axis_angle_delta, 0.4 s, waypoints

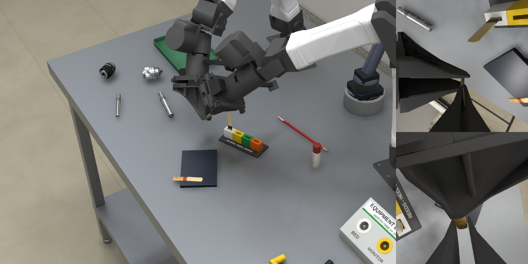R 414 -14 90, 33 58 -75, 82 22 53, 15. L 396 4 110, 57 -45 -69, 8 87 -49, 2. Camera 771 1144 1051, -21 -74 -64, -94 33 -7

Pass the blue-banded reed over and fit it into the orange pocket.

right position: -0.1 -0.1 0.2; rotation: -0.51 0.84 -0.18 0.2; gripper: 2.8
left rotation: 0.84 0.30 0.44 0.1; gripper: 0.0
